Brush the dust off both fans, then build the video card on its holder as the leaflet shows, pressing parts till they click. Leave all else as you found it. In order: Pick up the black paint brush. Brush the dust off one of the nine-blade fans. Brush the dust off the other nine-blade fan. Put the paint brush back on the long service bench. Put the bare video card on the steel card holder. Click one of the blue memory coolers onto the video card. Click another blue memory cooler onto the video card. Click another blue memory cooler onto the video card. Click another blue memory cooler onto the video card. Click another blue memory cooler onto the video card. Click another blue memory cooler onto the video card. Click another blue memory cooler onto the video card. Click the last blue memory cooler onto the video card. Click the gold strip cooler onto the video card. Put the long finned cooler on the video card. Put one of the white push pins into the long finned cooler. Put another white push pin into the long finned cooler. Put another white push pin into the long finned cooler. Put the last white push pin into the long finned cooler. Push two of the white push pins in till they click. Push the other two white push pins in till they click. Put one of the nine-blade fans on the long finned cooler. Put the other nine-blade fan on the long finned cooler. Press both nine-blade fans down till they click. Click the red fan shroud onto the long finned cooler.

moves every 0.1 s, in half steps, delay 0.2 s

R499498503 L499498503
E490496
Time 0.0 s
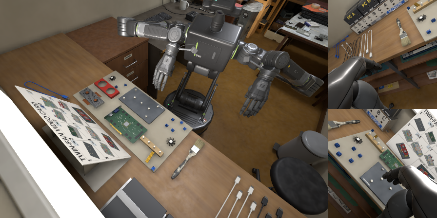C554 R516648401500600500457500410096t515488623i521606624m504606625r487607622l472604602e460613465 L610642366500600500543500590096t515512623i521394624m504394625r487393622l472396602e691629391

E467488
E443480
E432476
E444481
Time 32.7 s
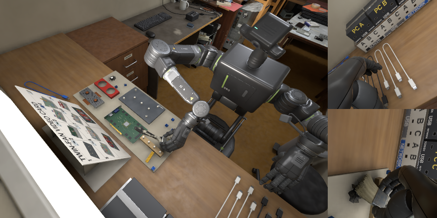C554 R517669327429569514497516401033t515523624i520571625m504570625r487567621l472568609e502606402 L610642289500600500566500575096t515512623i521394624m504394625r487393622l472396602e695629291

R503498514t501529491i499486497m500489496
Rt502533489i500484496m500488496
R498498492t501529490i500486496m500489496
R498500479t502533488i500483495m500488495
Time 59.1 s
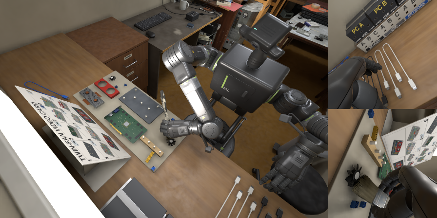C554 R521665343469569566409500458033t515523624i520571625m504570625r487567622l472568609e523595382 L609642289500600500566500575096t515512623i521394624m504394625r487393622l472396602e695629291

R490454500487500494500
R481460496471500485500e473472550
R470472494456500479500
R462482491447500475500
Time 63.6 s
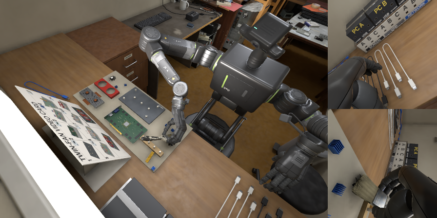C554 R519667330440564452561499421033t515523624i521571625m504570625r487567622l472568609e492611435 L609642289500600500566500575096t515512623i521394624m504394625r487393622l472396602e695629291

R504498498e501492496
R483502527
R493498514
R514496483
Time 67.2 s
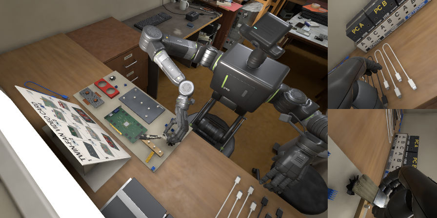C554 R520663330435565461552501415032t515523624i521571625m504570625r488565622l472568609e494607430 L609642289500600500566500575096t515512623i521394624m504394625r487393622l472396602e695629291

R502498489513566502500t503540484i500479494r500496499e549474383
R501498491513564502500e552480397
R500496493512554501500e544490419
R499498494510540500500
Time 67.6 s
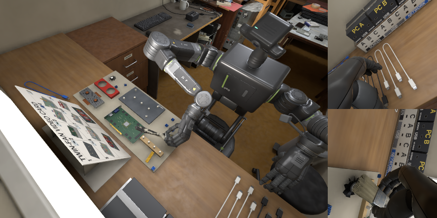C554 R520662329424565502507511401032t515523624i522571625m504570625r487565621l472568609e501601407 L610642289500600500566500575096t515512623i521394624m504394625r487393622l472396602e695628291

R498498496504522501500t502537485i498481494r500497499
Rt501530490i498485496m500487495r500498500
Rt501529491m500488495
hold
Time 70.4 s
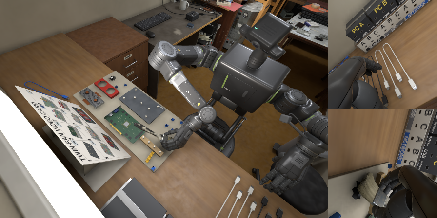C554 R517669329424560525485520403032t515523624i521571625m504570625r487565621l472568609e508603394 L610642289500600500566500575096t515512623i521394624m504394625r487393622l472396602e695629291

R504498515
R505496525
R495498489e506500492
R495500479e510500485
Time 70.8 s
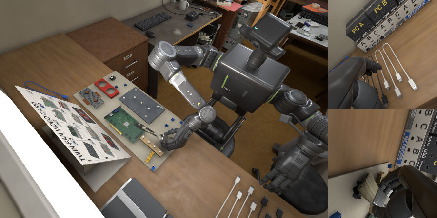C554 R518669331424560524485520403032t515523624i521571625m504570625r487565621l472568609e508604394 L610642288500600500566500575096t515512623i521394624m504394625r487393622l472396602e695629291

R504498515e499494504
R506496526
R496498492
R493500478
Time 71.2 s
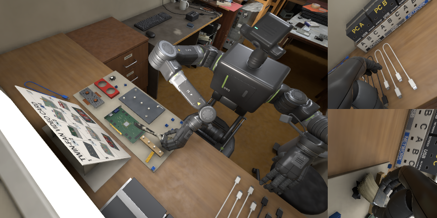C554 R517669329424560524485520403032t515523624i521571625m504570625r487565621l472568609e508603394 L610642289500600500566500575096t515512623i521394624m504394625r487393622l472396602e695629291

R503498514
R507496529
R499498502
R500492478
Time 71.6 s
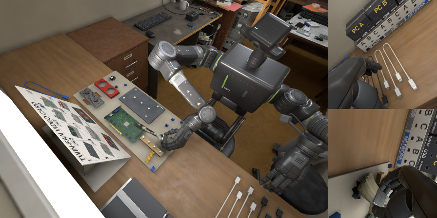C554 R518669331424560524485520403032t515523624i521571625m504570625r487565621l472568609e508603394 L610642288500600500566500575096t515512623i521394624m504394625r487393622l472396602e695629291

R514478483
R520466499
R515464506e509476501
R504460505498500496500t501533488i499482494m501486494r501498500e504476512
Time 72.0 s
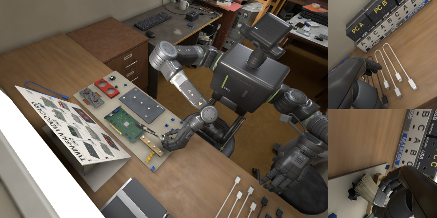C554 R518667328424560524485520403032t515523624i521571625m504570625r487565621l472568609e509603393 L609642289500600500566500575096t515512623i521394624m504394625r487393622l472396602e695629291

R497452498496500488500t501528491i499484496m501487495
R490454490491500474500
R484466481485500455500i499485496r500499500
R477478477480500440500
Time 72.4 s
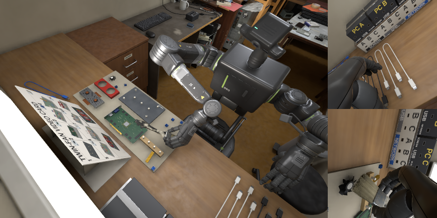C554 R520658328427564523486519403033t515523624i521571625m505570625r487565622l472568609e509598396 L610642289500600500566500575096t515512623i521394624m504394625r487393622l472396602e695629291

R474486475478500434500t501531490i499484496
R474490475477500431500t502535487i499481494m500486494e458548561
R475494473477500431500t503538485i499479494m500484494
R477494477479500439500t503540483i499478493m500484493
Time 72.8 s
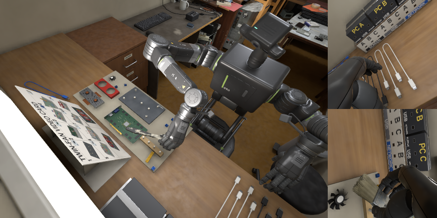C554 R517656322459590513492511401033t515523624i521571625m505570625r487565622l472568609e501604407 L609642289500600500566500575096t515512623i521394624m504394625r487393622l472396602e695629291

R481496482484500453500
R487498491489500470500t503540484
hold
Rt502536486i500480494m501485494
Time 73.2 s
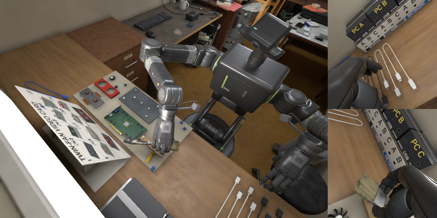C554 R514655317497600501494501400032t515524624i520571625m504570625r487565622l472568609e495613416 L609642289500600500566500575096t515512623i521394624m504394625r487393622l472396602e695629291

Rt501529491i500484496m501487495r501500500
Rt501528491i500485496
Rm500487495
Rr500499499
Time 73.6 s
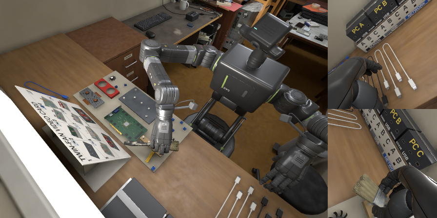C554 R514655317499600500494500400033t515523624i521571625m505570625r487565622l472568609e494615417 L610642289500600500566500575096t515512623i521394624m504394625r487393622l472396602e695629291

R502498501
hold
hold
R501498503
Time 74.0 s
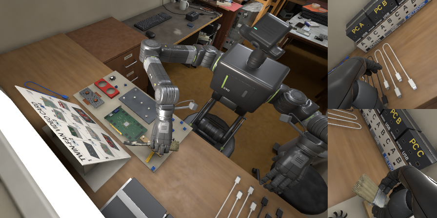C554 R514656317499600500494500400033t515523624i521571625m505570625r487565621l472568609e494615417 L609642289500600500566500575096t515512623i521394624m504394625r487393622l472396602e695629291

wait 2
R496482509500498500500
R488468518501496503500
R470466543502490511500
R452476566502484518500e490492561
R439488585502480521500e488500581
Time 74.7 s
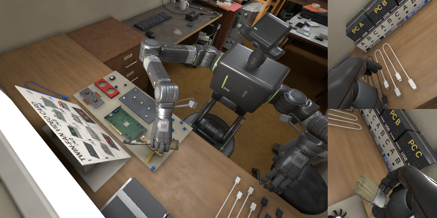C554 R514654317499600500495500400033t515523624i521571625m505570625r487565621l472568609e494614418 L609642289500600500566500575096t515512623i521394624m504394625r487393622l472396602e695629291

R435496591502480521500e490508585
R435500591501478523500e493516588
R435502591501478523500e499514587
R435500591500478524500
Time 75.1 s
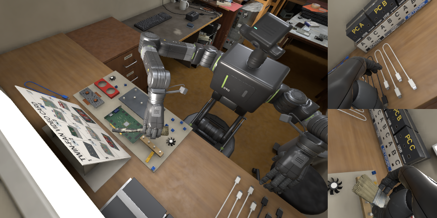C554 R503650331487599501506501400033t515523624i521571625m505570625r487565621l472568609e492614433 L609642289500600500566500575096t515512623i521394624m504394625r487393622l472396602e695629291

R435500591499478523500
R435502591499478523500t502531490i499484496
R434504593499480523500
R435502591499480523500
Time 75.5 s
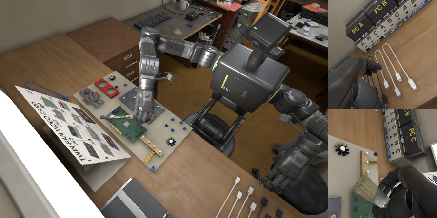C554 R488651351469595496523504403033t515523624i521571625m505570625r487565621l472568609e492618451 L609642289500600500566500575096t515512623i521394624m504394625r487393622l472396602e695629291

R434502593496478524500
R434502593494478523500
R434502593494478523500t501529491i500485496
R435502591494478523500
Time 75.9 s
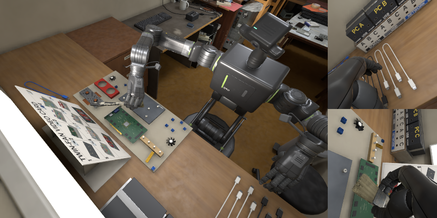C554 R474651369455589489536506407033t515523624i521571625m504570625r487565621l472568609e497624469 L609642289500600500566500575096t515512623i521394624m504394625r487393622l472396602e695629291

R434502593491478523500
R434504593491478523500
R433504594492478522500
R434502593491478520500
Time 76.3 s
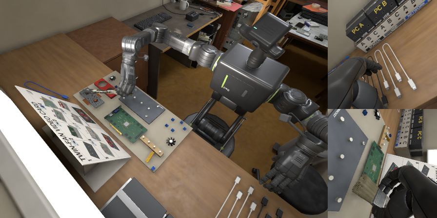C554 R460652387445580477549508413033t515523624i521571625m505570625r487565621l472568609e505628484 L609642289500600500566500575096t515512623i521394624m504394625r487393622l472396602e695629291

R432502592488478521500
R431504593488478521500e519508522
R432504592488478521500e508508513
R435508591488478521500e501506503
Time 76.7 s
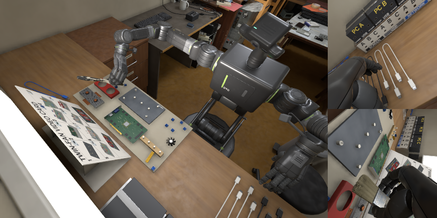C554 R447653402440571464559509420033t515523624i521571625m505570625r487565621l472568609e512629493 L609642289500600500566500575096t515512623i521394624m504394625r487393622l472396602e695629291

R438512583486480520500e493500493
R455522561491486513500e491500489
R473526535494492508500
R491518513
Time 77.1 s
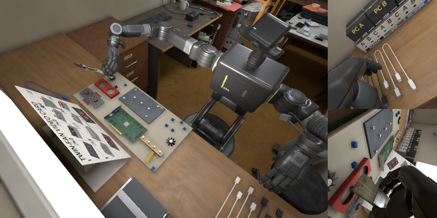C554 R432654422437557447570511429033t515523624i521571625m505570625r487565621l472568609e512630493 L609642289500600500566500575096t515512623i521394624m504394625r487393622l472396602e695629291

R499504504501500503500
hold
hold
hold
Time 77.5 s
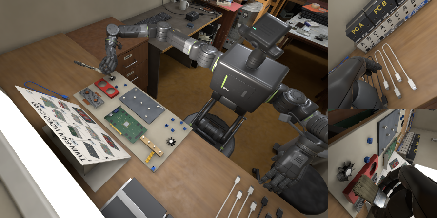C554 R428658427438553443572511432033t515523624i521571625m505570625r487565621l472568609e511630492 L609642289500600500566500575096t515512623i521394624m504394625r487393622l472396602e695629291

hold
hold
R503496495
hold
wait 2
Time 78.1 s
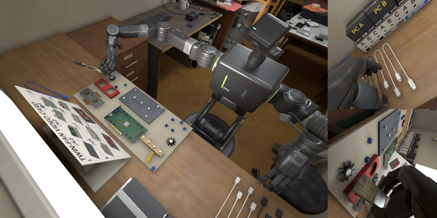C554 R428658426437554444572512432033t515523624i521571625m505570625r487565621l472568609e511630492 L609642289500600500566500575096t515512623i521394624m504394625r487393622l472396602e695629291

R503480502500506500500
R502466504501514498500
R502466508502534497500
R499478512503554495500e537508538
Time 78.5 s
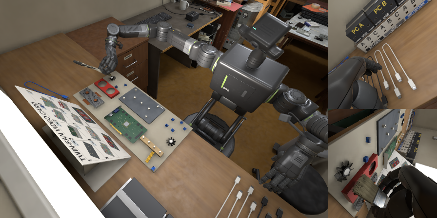C554 R428656427436554445570512430033t515523624i521571625m505570625r487565621l472568609e512630493 L609642289500600500566500575096t515512623i521394624m504394625r487393622l472396602e695629291

R499488516502568494500t503531489i499484495m500486494r501499500e544512542
R499494516502572494500t503535488i499481495m500485494
R497498515501572496500t504539485i499479494r501498500
R495502514499570494500t504540483i499478493m500484493
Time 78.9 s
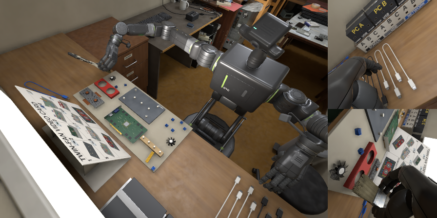C554 R427653430423558474540512409032t515523624i521571625m504570625r488565621l472568609e518632499 L609642289500600500566500575096t515512623i521394624m504394625r487393622l472396602e695629291

R494504513497568493500
R492510512497568493500
R493518510498552496500
R495524507498534499500t502539484r500498500
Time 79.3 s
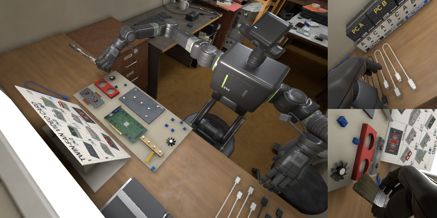C554 R425654435422561512493511401032t517524624i520571625m503570625r488565621l472568609e522630502 L609642289500600500566500575096t515512623i521394624m504394625r487393622l472396602e695629291

R499520504500518500500
hold
hold
hold
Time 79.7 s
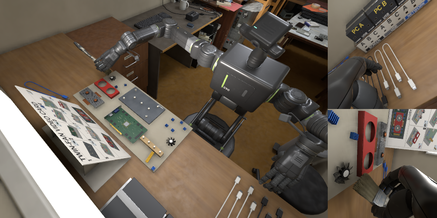C554 R424659437427562528472510405032t517524624i520571625m503570625r488565622l472568609e520629500 L609642289500600500566500575096t515512623i521394624m504394625r487393622l472396602e695629291

R516502501498504503500t501539484r500499500
R529506503497510508500
R543512505495516514500
R545516505496518517500
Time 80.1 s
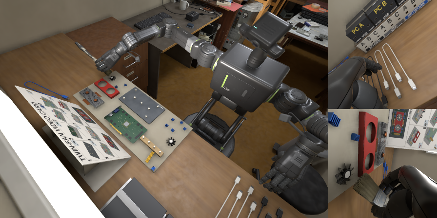C554 R425659437427562529471510405032t517524624i520571625m503570625r488565622l472568609e520629501 L609642289500600500566500575096t515512623i521394624m504394625r487393622l472396602e695629291

R534522504496512512500
R515524503e510510507
R496530512t500539484
R486532517
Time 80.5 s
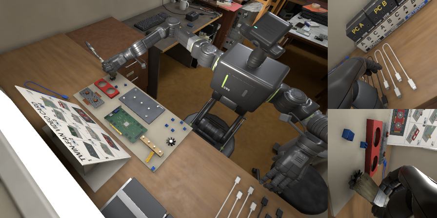C554 R433663438425556535460504408032t516524624i520571625m503570625r488565622l472568609e525629505 L609642289500600500566500575096t515512623i521394624m504394625r487393622l472396602e695629291

R480518498
R481504478
R501498496
R516502526
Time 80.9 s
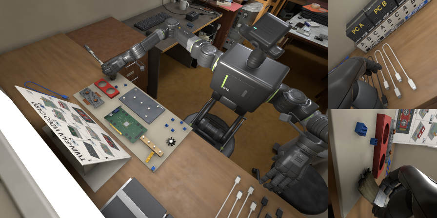C554 R430668439425556535460503408032t515524624i520571625m503570625r487566622l472568609e525630504 L609642289500600500566500575096t515512623i521394624m504394625r487393622l472396602e695629291

R506498512
R489494478
R495496489
R514502522
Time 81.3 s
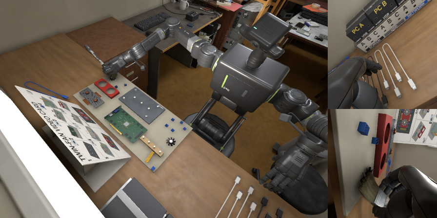C554 R431668439425556535460503408032t514524624i520571625m503570625r487566622l472568609e526629505 L610642289500600500566500575096t515512623i521394624m504394625r487393622l472396602e695629291

R506498512
R490494476
R496496488e490508493
R514502522
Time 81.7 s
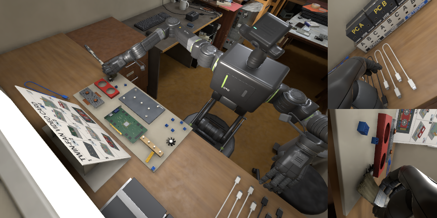C554 R431669440425556535460504408032t514524624i520571625m503570625r487566622l472568609e526629505 L609642289500600500566500575096t515512623i521394624m504394625r487393622l472396602e695629291

R506498512
R489494478
R496496488
R514502522
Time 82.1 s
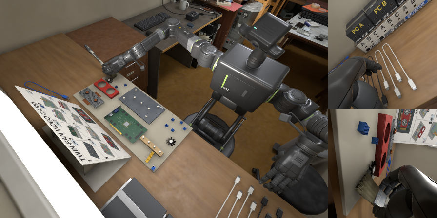C554 R431668439425556535460503408032t514524624i520571625m503570625r487566622l472568609e526630505 L609642289500600500566500575096t515512623i521394624m504394625r487393622l472396602e695629291

R506498512
R489492478
R496496488
R514502522
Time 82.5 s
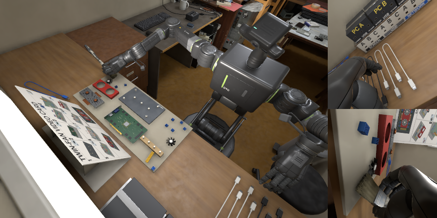C554 R431668439425556535460503408032t514524624i520571625m503570625r487566622l472568609e526629505 L609642289500600500566500575096t515512623i521394624m504394625r487393622l472396602e695629291

R506498512
R489494478
R496496488e490508493
R514502522
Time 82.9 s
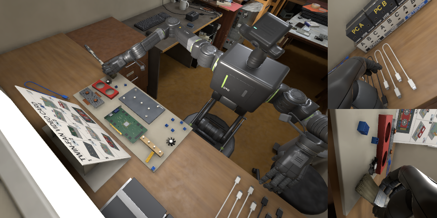C554 R431669441425556535460504408032t514524624i520571625m503570625r487566622l472568609e526629505 L609642289500600500566500575096t515512623i521394624m504394625r487393622l472396602e695629291

R508498510
R490494479
R496496488
R513502524
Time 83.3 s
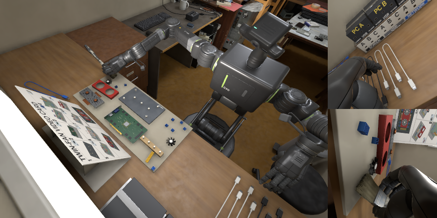C554 R431668439425556535460503408032t514524624i520571625m503570625r487566622l472568609e526630505 L609642289500600500566500575096t515512623i521394624m504394625r487393622l472396602e695629291

R510500517
R496492485
R503480475t503539484r500497499
R518470491
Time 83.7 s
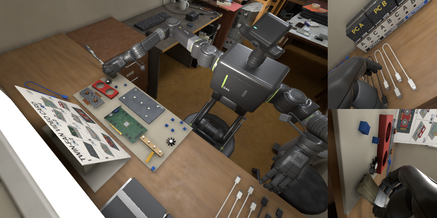C554 R431669440425556535460503408032t514524624i520571625m503570625r487566622l472568609e526629505 L609642289500600500566500575096t515512623i521394624m504394625r487393622l472396602e695629291

R517464504
R499464509
R475478515m502483493r501496499
R461490517e488506492
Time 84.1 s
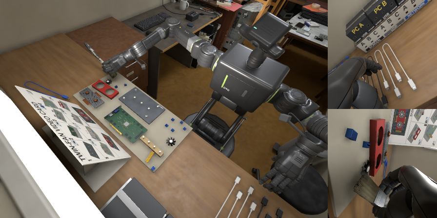C554 R433663438425556535460504408032t514524624i520571625m503570625r487566622l472568609e525629505 L609642289500600500566500575096t515512623i521394624m504394625r487393622l472396602e695629291

R472498512
R489496505
R502496501502500501500
hold
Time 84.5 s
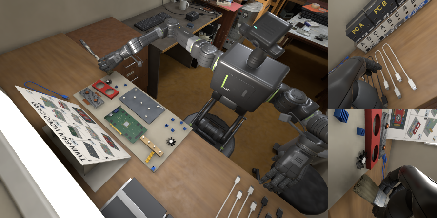C554 R427662441425556535460504408032t514524624i520571625m505570625r488566622l472568609e524630504 L609642289500600500566500575096t515512623i521394624m504394625r487393622l472396602e695629291

hold
R498490496502502497500
R494484491503502492500
R490482486505502489500
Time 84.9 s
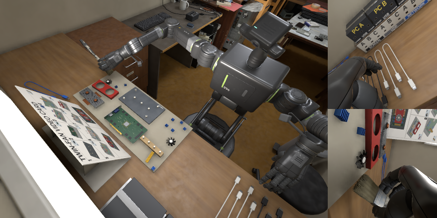C554 R427662441425556536460504408032t515524624i520571625m505570625r488566622l472568609e524630504 L609642289500600500566500575096t515512623i521394624m504394625r487393622l472396602e695629291

R491488484506502487500
R496492488504502491500
Rt504539484
hold
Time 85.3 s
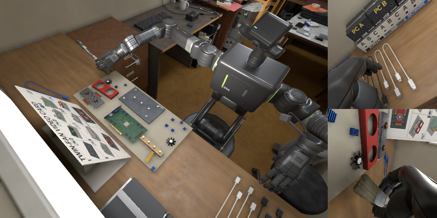C554 R425659439429559538459510409032t515524624i520571625m505570625r488566622l472568609e520629500 L609642289500600500566500575096t515512623i521394624m504394625r487393622l472396602e695629291

R502496501
hold
hold
R496482485502500501500
R490468472503500502500
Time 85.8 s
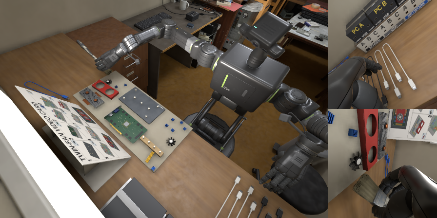C554 R425659438431560539459511410032t516524624i520571625m505570625r488565622l472568609e519629499 L609642289500600500566500575096t515512623i521394624m504394625r487393622l472396602e695629291

R486462461
R484468463502500504500
R489480473
hold
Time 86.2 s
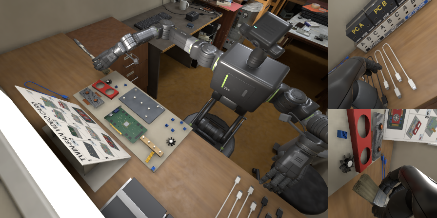C554 R423655434430559540459512410032t516524624i520571625m505570625r488565622l472568609e515629496 L609642289500600500566500575096t515512623i521394624m504394625r487393622l472396602e695629291

hold
hold
R503496502
hold
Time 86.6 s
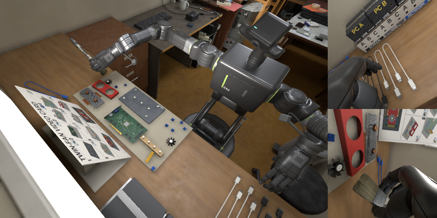C554 R421653430429558540459512410032t516524624i520571625m505570625r488565622l472568609e512629493 L609642289500600500566500575096t515512623i521394624m504394625r487393622l472396602e695629291

R502496504
hold
hold
hold
